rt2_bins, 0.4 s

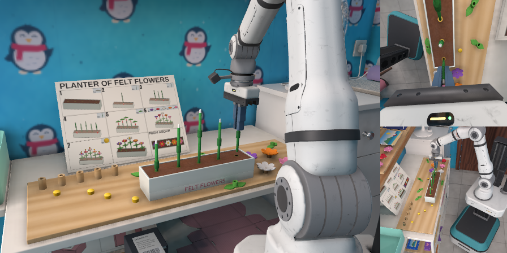R 104 -460 170, 0 0 -100, 42 -91 0, 6. Base. Camera 269 420 454, -2 -95 -31, -100 2 1

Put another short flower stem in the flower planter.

0 128 128 118 128 128 128 242 128 128 128
